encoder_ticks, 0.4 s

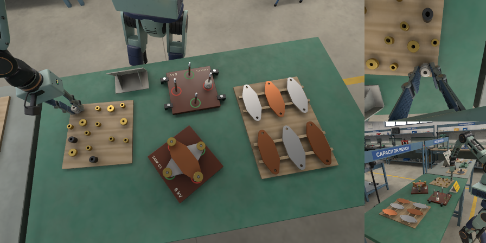R joints 1 46 -20 96 21 42 -66, 536 -141 35, 0 0 -100, 58 -82 0, 27. Torso joints 393. Base. Camera 687 334 602, -31 -10 -94, -22 97 -3
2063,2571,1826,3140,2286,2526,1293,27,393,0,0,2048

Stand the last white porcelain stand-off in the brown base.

2062,2568,1825,3140,2285,2528,1294,0,393,0,0,2048
